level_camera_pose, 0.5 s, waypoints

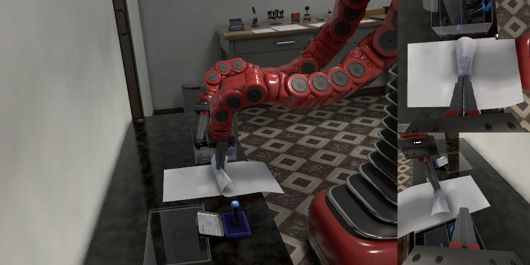R -39 491 1177, -26 67 -70, -94 1 35, 0. L 22 537 1034, -6 94 32, 99 3 11, 2. Camera 1075, -3 37 93, 100 9 0
R490623544474567430406501535000 L506634508494594532599503511002

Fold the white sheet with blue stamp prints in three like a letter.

R491624541477569432406501533000 L516641510496594533599500511000
